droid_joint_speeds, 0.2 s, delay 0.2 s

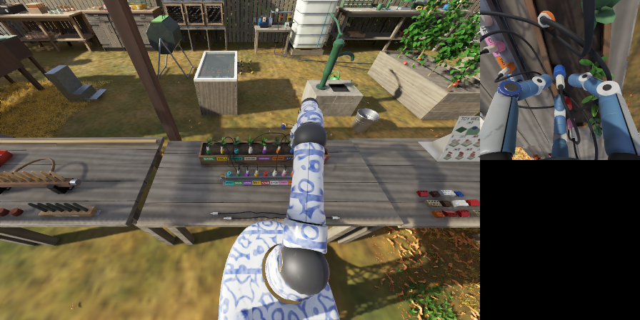R joints 10 63 -15 49 14 69 20, 669 -171 157, 1 -1 -100, 75 -66 1, 29, tips 0 -22 147, 20 11 147, -20 12 147. Torso joints 586. Base. Head 0 51. Camera 16 150 825, 63 0 -78, 0 -100 0

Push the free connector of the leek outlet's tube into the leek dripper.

[0.00, 0.00, 0.00, 0.00, 0.00, 0.00, 0.00, 0.90, 0.000, 0.016, 0.000, -0.014, -0.009, 0.000, 0.011, -0.006, 0.000, 0.000, 0.000, 0.000, 0.00, 0.00, 0.00]
